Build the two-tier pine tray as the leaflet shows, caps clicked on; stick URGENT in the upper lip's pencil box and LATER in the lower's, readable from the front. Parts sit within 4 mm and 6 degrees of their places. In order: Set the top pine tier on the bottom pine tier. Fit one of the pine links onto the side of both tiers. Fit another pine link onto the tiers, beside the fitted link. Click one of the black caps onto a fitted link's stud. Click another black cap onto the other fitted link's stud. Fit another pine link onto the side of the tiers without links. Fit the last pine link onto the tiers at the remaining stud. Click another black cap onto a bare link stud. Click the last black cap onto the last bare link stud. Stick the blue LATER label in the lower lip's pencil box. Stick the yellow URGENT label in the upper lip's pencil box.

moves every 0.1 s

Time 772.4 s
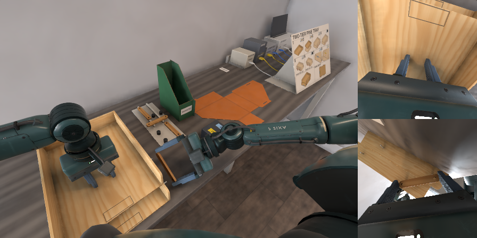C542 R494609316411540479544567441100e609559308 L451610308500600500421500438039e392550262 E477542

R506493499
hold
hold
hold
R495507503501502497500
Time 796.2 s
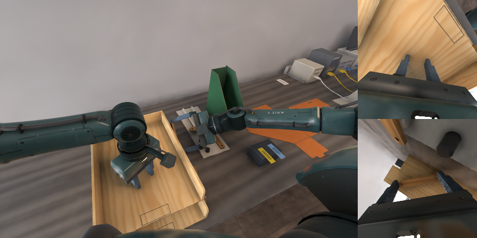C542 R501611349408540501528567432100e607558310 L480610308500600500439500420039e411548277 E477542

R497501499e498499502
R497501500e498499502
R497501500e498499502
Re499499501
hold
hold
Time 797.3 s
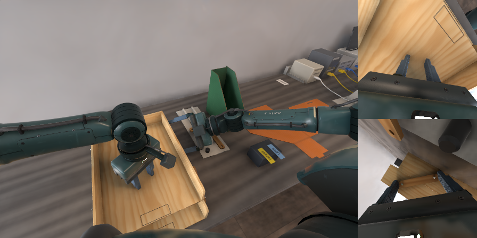C542 R498612348408540501528567432100e606558311 L480610308500600500439500420039e411548277 E477542

hold
L500508500
R499500500500499500510 L500506500
R500501500500499500506 L499505500
R500501500 L499504500
hold
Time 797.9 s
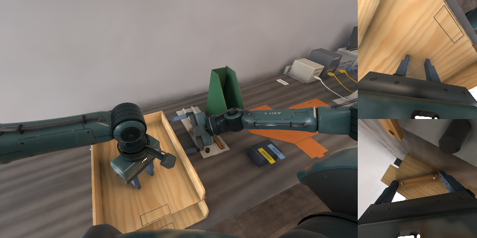C542 R498612348408540501529567432106e606558311 L480610307500600500439500420039e411548277 E477542

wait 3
R504501502
R508498504
R506484504
R502468502
R500461500
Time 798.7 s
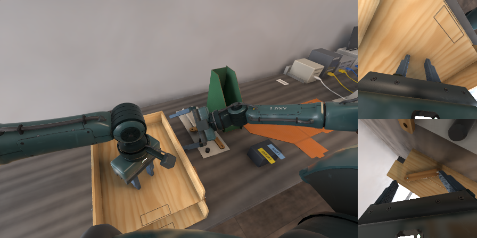C542 R501604349408540501529567432106e608554310 L480610307500600500439500420039e411548277 E477542

R500463500
R499478500
R499493501500500501500
hold
hold
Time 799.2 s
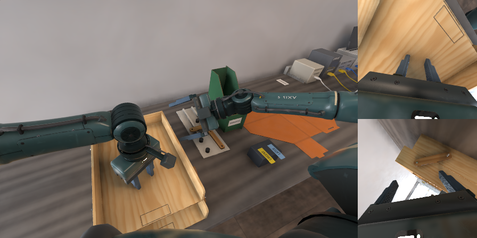C542 R501594349408540501529568432106e610550309 L480610307500600500439500420039e411548277 E477542

hold
R500499500502499500500
R500495499507497500500
R501490497513493499500
R502485496520489499500e505499495
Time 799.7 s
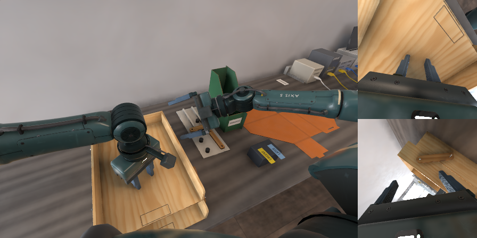C542 R501591348408540500534577445106e611549308 L480610307500600500439500420039e411548277 E477542

R504481496526485499500e506500494
R507479495532483497500e507500492
R510477497538482495500e507501491
R513478498541481493500e508499490
R516478501542480491500e507498491
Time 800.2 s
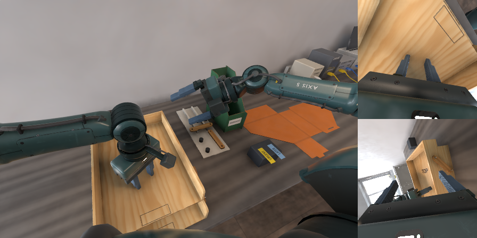C542 R505580346412547499547588510106e615549304 L480610307500600500439500420039e411548277 E477542

R519479505542481489500e507497491
R521481507542482487500e508495490
R522481510541484486500e508493490
R522482511537486485500e506494491
R521483511531488486500e504496493
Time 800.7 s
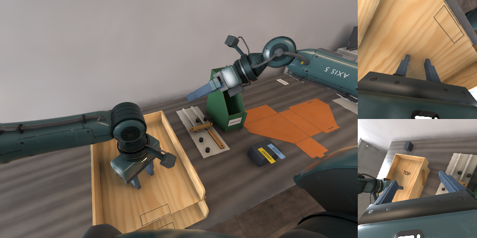C542 R518568350426564518547531583106e619546299 L480610307500600500439500420039e411548277 E477542

R519486511526491487500e503496494
R514488508520493489500
R509492506513496493500
R505496504506498496500
hold
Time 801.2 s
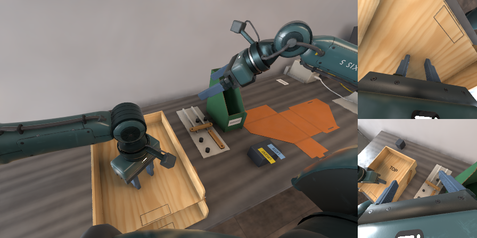C542 R524563354433568530541500591106e621544296 L480610308500600500439500420039e411548277 E477542

R500500500500500500500
hold
hold
R485513495500500500493
R471527489500500500467
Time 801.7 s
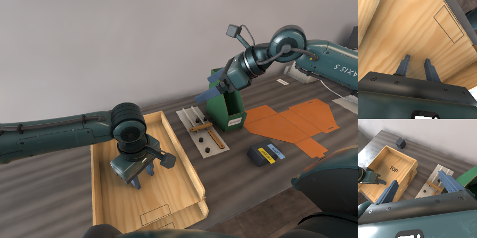C542 R520567352433568530541500591100e620545297 L480610308500600500439500420039e411548277 E477542

R467542485
R473553484500500500460
R494559493500500500461
R516559505500500500460
R529554514500501500460
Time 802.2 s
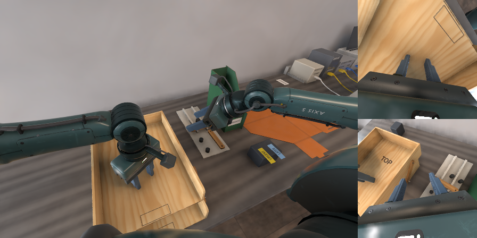C542 R515593348433568530541500591060e618553298 L480610307500600500439500420039e411548277 E477542

R530548517500500500468
R522542513500500500500
R511535506
R503520502
R501506501
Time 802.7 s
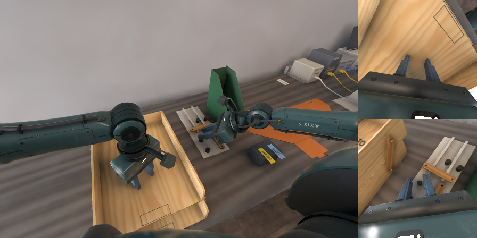C542 R524613354433568530541500591028e620554296 L480610307500600500439500420039e411548277 E477542

hold
hold
R498508501499500500500
R497516502
R498519501499500499500
R500516501
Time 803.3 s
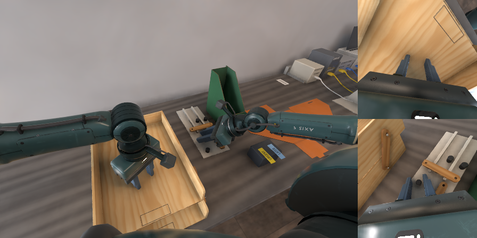C542 R523618354433568530541501591028e618558297 L480610307500600500439500420039e411548277 E477542

R500510501
hold
hold
R500500500500500500472
hold
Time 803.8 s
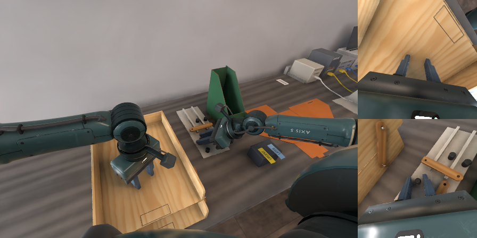C542 R523621354433569529541501591026e618559297 L480610307500600500439500420039e411548277 E477542

hold
hold
R500499500
R500493500
R500487501
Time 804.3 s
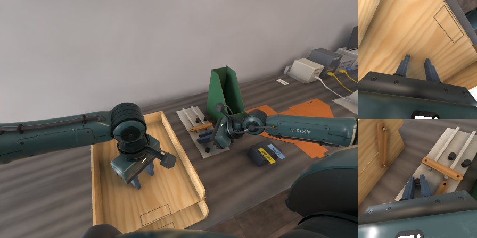C542 R523620354433568529541501591015e618558297 L480610307500600500439500420039e411548277 E477542

R500485501
R499486501
R499491500
hold
hold
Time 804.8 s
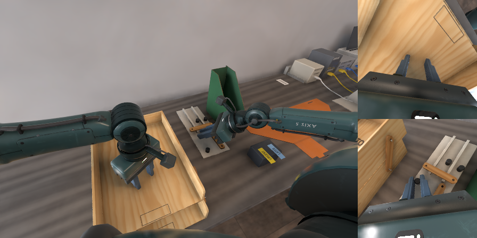C542 R523614354433569529541501591015e619556297 L480610307500600500439500420039e411548277 E477542

hold
R493485500499500501500 L499503500
R485471498497502502500 L499501500
R476476495487509505500 L499495500
R471489494477517508500 L498487500
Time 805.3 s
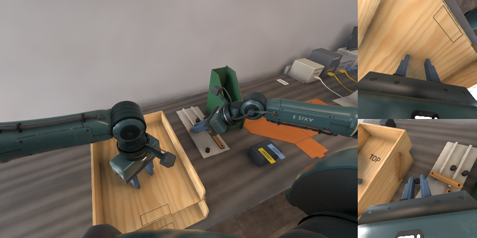C542 R517606353433569527547511588015e617557299 L480609307500600500439500420039e411548277 E477542

R472492493471522510500 L495474500
R479489493469523510500 L488464499500499499503
R490484493469523510500 L474461499501496498500
R499480494468524509500 L461462499502492495504
R505479495468524508500e500496500 L455469501503487492500e458489464
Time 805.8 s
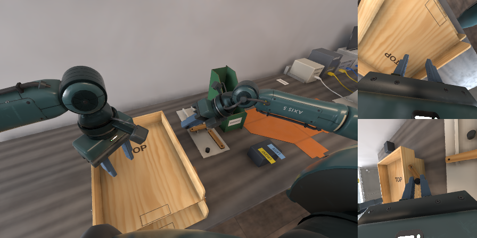C542 R509598349430569517569560540015e612562303 L468591307504600502445504417045e401540270 E477542

R508480496467524507500e505488499 L453477502503483489503e458495459
R512482496467524506500 L454483503502480487500
R513484496467523505500 L456488504501479486503
R513497494467523504500 L457498504500479485500
R513510493467523503500 L459509504499479484503
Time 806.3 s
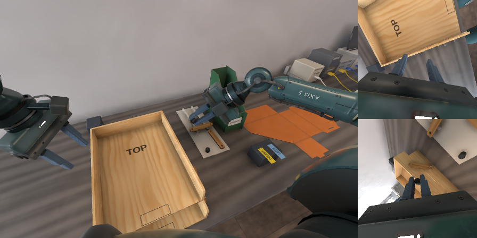C542 R516591346428569504562567459015e616555301 L441583309529595512486517402054e381542246 E477542

R508520492467523502500 L467523504498479484500
R503526493468522500500 L477535504498479484503
R496532494472519500500 L486544504497480483500
R490534494479515500500 L494547503496482484500
R484532495488509500500 L502546504496484485500e501520490
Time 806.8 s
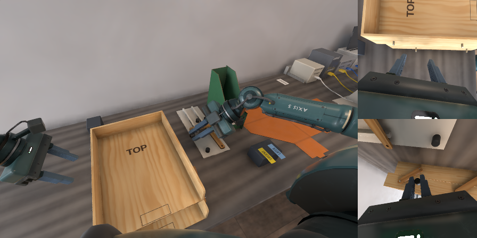C542 R514607342427568495538534414015e615560301 L432605310551583522527509404057e376555229 E477542

R481527497 L507543507496487487500
R487515498 L512535508496490490500
L515526508497493493500
R500500500 L511514504
L504505501
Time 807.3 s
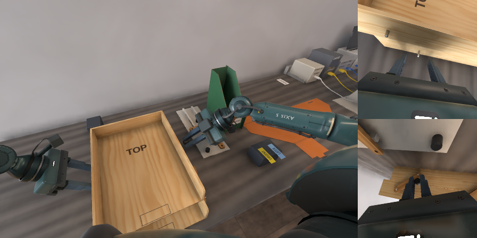C542 R510612342427568495537533413015e611565303 L437619314559577525540499408057e379563231 E477542

hold
hold
hold
R498506501 L501501501
R495512501500500499500 L502502503501500499500
R493515501 L503503504
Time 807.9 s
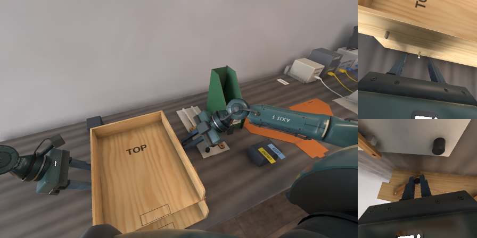C542 R509614342427568495537533413015e610567303 L438619314559577526540500408057e379564231 E477542

R494513501 L503502503
R495509500 L503502503
R496504500 L503503503
R496502499 L504503503501500499500
R496501499 L504502503
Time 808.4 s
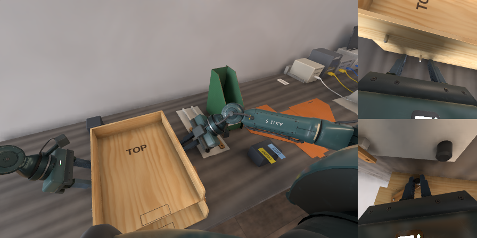C542 R506619342427569495537533413015e608570304 L440621316560576526540500408057e380565233 E477542

R495500498 L502501503
R495500498 L501500502
R496500498
hold
hold
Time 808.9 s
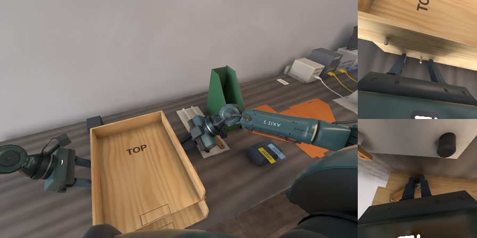C542 R504619342428569495537533413015e607570305 L440621317560576526540500408057e380566234 E477542

R496500499 L503501501
R493501498 L506502502
R491502497 L509502504
R488503495 L512501505
L513500504
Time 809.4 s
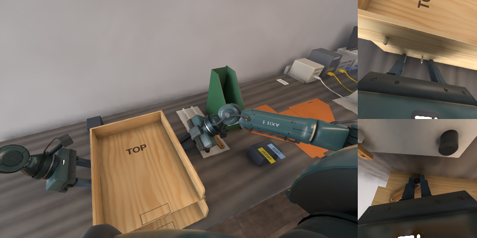C542 R503619342428570496537533413015e606571306 L440622318558577526540500409057e381566235 E477542

hold
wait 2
R488504495 L514500504
R487504495 L514501505
L514501505
R486503494 L515501505
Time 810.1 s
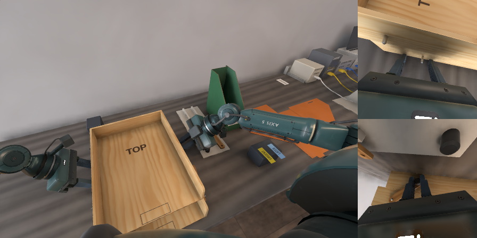C542 R503619342428570496537533413015e606571306 L440623318558577526541500409057e381566235 E477542

hold
hold
hold
R491502495 L511499503
R495501497 L507499502
R497500498 L503499501
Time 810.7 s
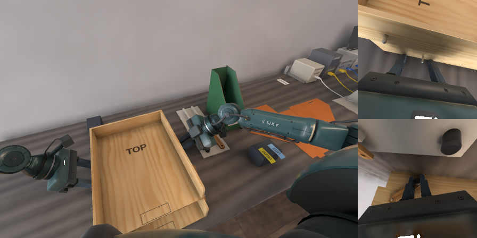C542 R503619342428569496537533413015e606571306 L440623318559577526540500409057e381566235 E477542

R500500500 L500500499
R501499500 L496500498
R503499501 L494500497
L496500498
hold
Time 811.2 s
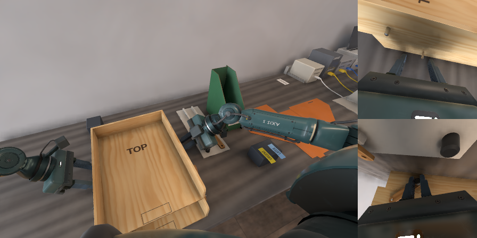C542 R504619342428569495537533413015e606571305 L438623317560576526540500408057e381566233 E477542

hold
R500499500500500500509
hold
R500500500500500501513
hold
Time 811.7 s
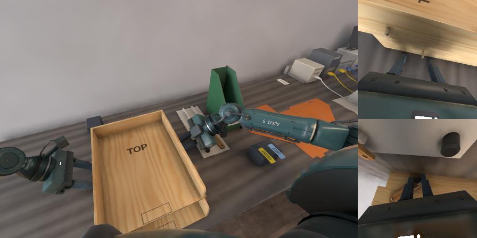C542 R504618343427569495537533413024e606571305 L438623317560576526540500408057e381566233 E477542

hold
hold
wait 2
R506497502
R514493503
R522486502501499500500
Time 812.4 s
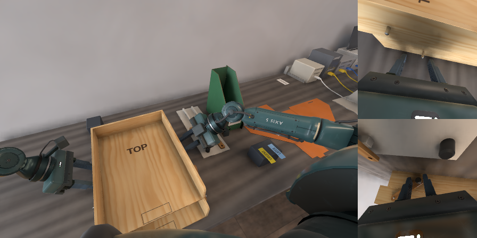C542 R507617343427568495537533413028e608569304 L438623317560576526540500408057e381566233 E477542

R527479501504497500500
R519473496512493499500
R507470492520488498500
R496469500525484496500
R491469511527482495500
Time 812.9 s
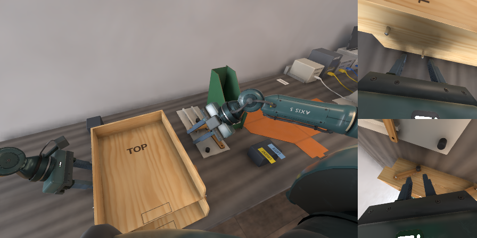C542 R514605341429571501549550429028e615558301 L438623317560575527540500408057e381567233 E477542

R489470516528481495500
R490472517527481494500
R493473517527480493500
R497476515527480492500
R509490505527480491500
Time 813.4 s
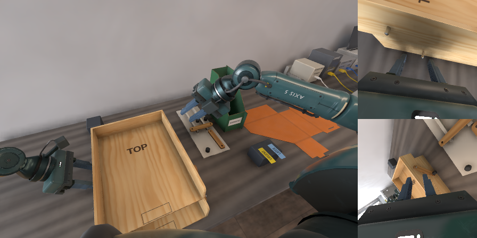C542 R510588351436575516574566490028e610559307 L438623317560576526540500408057e381566233 E477542

R520505495527480490500
R524516490526480489500
R522521489525480488500
R520524488524479487500
R520526489523480487500
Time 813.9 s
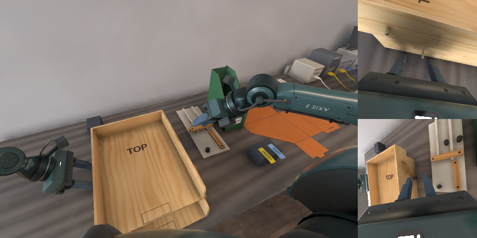C542 R521596346443577530578539549028e620550297 L438623317560575526540500408057e381566233 E477542

R518528490521482487500
R514529492519484488500
R510530495515487489500
R506527497511490491500
R502516499506494495500
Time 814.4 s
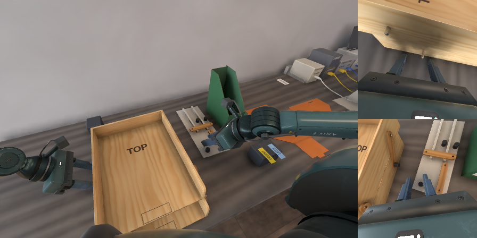C542 R528610343449577539566505575028e622548293 L438623317560576526540500408057e381567233 E477542

R501505500
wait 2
R500500500
R500501500
R500507499
R501513499
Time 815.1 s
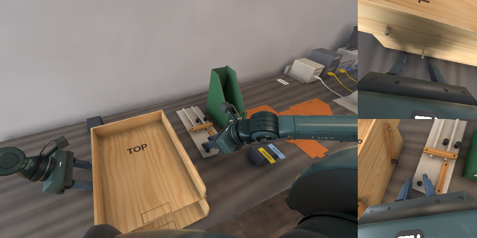C542 R528613343450576540563501578028e622549294 L438623317560576526540500408057e381566233 E477542

R501514500
R500513500
R500512499
R500511499
R500506500
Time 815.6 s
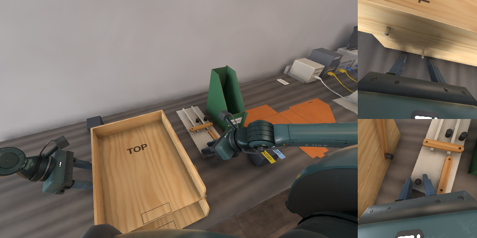C542 R528621342450577540563501577028e621553294 L438623317560576526540500408057e381566233 E477542

R500502500
hold
R500500500499500500472
hold
hold
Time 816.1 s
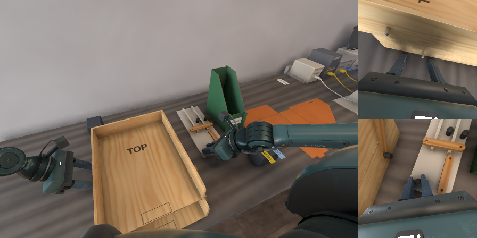C542 R528621342450577539563502577019e621553294 L438623317560576526540500408057e381566233 E477542

hold
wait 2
R500499500
R500493500
R500486501
R500484501
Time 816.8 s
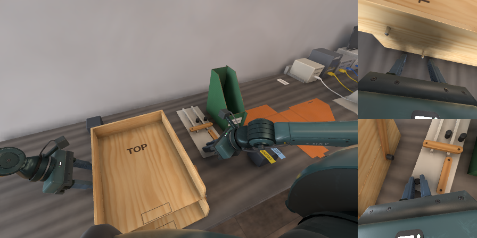C542 R528618342450577539563502577015e621551294 L438623317560576526540500408057e381566233 E477542

R500486500
R500491500
hold
hold
hold
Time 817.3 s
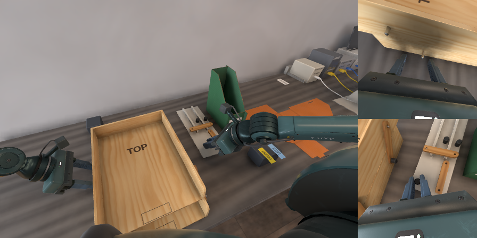C542 R528614342450577539563502578015e622549293 L438623317560576526540500408057e381566233 E477542

R493485504499501501500 L493495497
R486472509495504503500 L486489494
R478478513486509507500 L481482489
R472489516478514511500e480523523 L481479482
R470494514473516512500 L493483468500500498500
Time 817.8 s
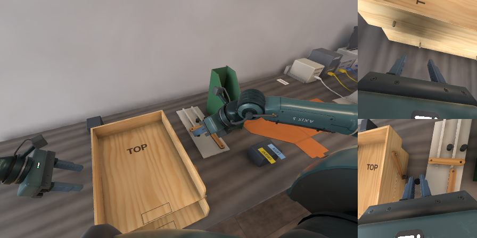C542 R519606348446579531571523566015e617556300 L431616311560576527540500408057e377562226 E477542

R473493508471517511500 L508488455501500497500
R485487496470519509500 L519495447501500496500
R497480486469519508500 L525498446501500495500e495485457
R505480480468519506500 L527499445502500495500
R509482479468519504500 L527500448502500496500
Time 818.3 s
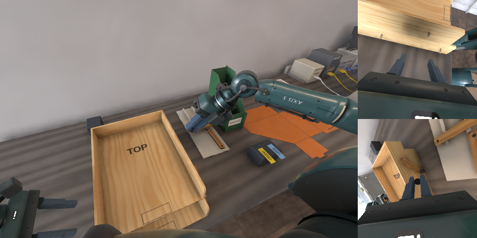C542 R513598344440580504579560513015e611560305 L441613284565570529541500409057e374555202 E477542

R510482479467519502500 L530506457501500496500
R510484479466518500500 L531511472
R511486479466517498500 L528514489500501498500
R512487479467517496500 L524514501
R514490477466517494500 L514510503
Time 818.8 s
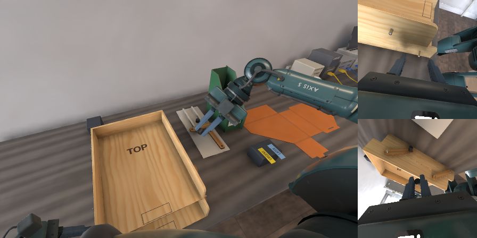C542 R519589333437574476573546450015e615555303 L456619271568567530540500408057e375558199 E477542

R515494476466516492500
R515501476467515490500
R515508477467514488500
R514516481467513487500
R512522483468512486500 L500500501
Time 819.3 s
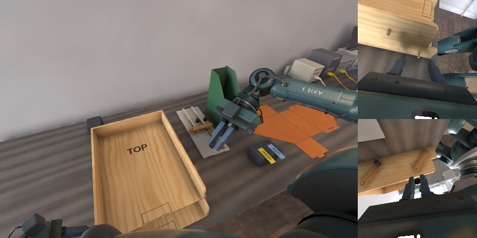C542 R528592320441561447554481418015e617553300 L457620272568567530540500408057e375559200 E477542

R510526484469511484500
R507529484471510483500
R503532481477507485500
R498534477484505489500
R493529476492503494500
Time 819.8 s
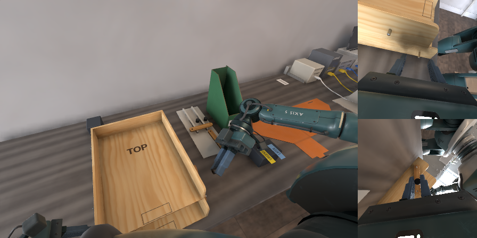C542 R530609309446549431531435430015e614560301 L457620272568567530540500408057e375559200 E477542

R489522478497501498500
R492512487
R497504496
hold
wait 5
R500499500
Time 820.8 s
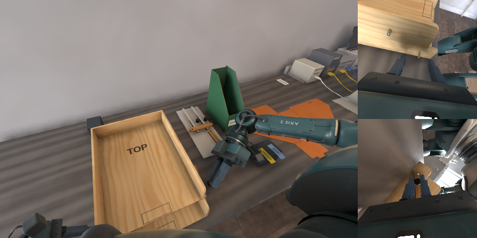C542 R527613304447548431531435431015e614563301 L457620272568567530540500408057e375559200 E477542

hold
hold
hold
R500505495501500500500 L501501501
R499509490 L502502502
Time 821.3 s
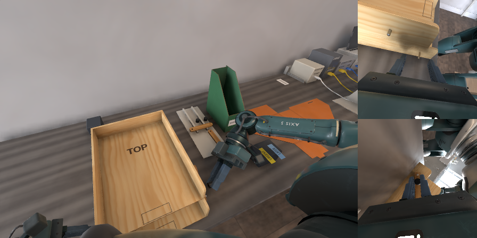C542 R527615303447549431531435430015e614563300 L458620272568567530540500408057e375559200 E477542

R499511488501500500500 L502502502
R499511488 L502501502500499500500
R498507492 L503501503
R497503496 L503502503
R497501498 L502502503
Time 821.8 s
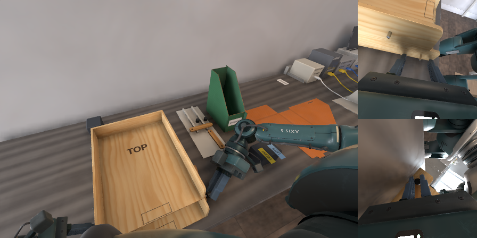C542 R526618298447549431531436430015e614564299 L459621274568567530541500409057e375561202 E477542

R497501498 L503501502
R495500498
R494500497 L502501501
R496500498
hold
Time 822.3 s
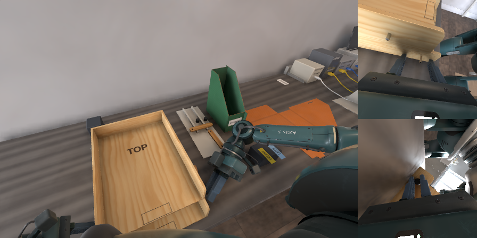C542 R524619297447549431531436430015e614565300 L460621274568567530541500409057e376562204 E477542

hold
R499500499 L501500501
R497500499 L502501501
hold
L503500501
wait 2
R495501497 L505501502
R492502495 L508502504
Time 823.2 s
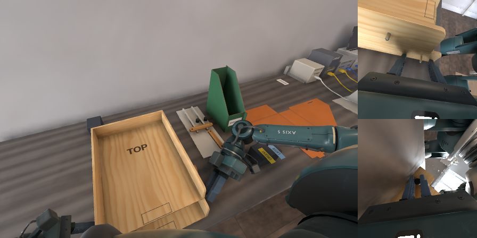C542 R524619297447550431531436430015e613565300 L460622274567568530540500409057e376562204 E477542

R490502493 L511502505
R488503492 L514501505
hold
hold
L514497505
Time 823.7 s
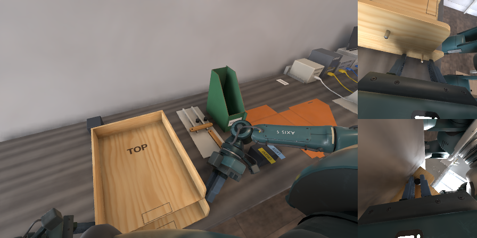C542 R523619297448550431530435430015e613565301 L460623275566569529540500409057e376563205 E477542

hold
R489502493 L513497505
R494501496 L508498503
R499500500500501502505 L502499501
R500500500 L500501500
R500500500500500500510 L500501500
